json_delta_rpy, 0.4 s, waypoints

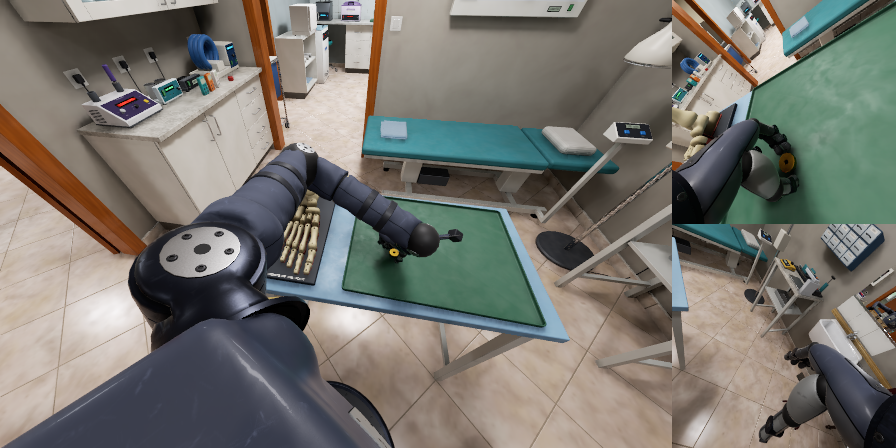R 384 -492 285, 0 0 -100, 99 -17 0, 96, tips 15 -12 123, 21 106 124, 4 106 125, -13 107 122, -28 104 102. L 497 259 19, 0 0 -100, -51 -86 0, 38, tips 15 -20 125, 24 -73 125, 6 -74 125, -10 -40 66, -22 -39 59. Base. Head 51 48. Camera 100 61 592, 43 52 -74, 77 -63 0

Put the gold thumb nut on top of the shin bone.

{"right": {"position": {"x": -1.0, "y": -0.3, "z": -0.1}, "rotation": {"roll": -0.1, "pitch": 0.0, "yaw": 1.0}, "thumb": {"thumb_x": 0.0, "thumb_y": 0.1, "thumb_z": 0.0}}, "left": {"position": {"x": -0.2, "y": 0.3, "z": 0.0}, "grip": 0.29, "thumb": {"thumb_x": 0.0, "thumb_y": -6.0, "thumb_z": 0.0}, "index": {"index_x": 0.0, "index_y": 4.0, "index_z": 0.0}, "middle": {"middle_x": 0.0, "middle_y": 5.0, "middle_z": 0.0}, "ring": {"ring_x": 0.0, "ring_y": 0.0, "ring_z": -0.5}, "little": {"little_x": 0.3, "little_y": -0.1, "little_z": -0.1}}, "head": {"pan": -1.0, "tilt": 0.0}}
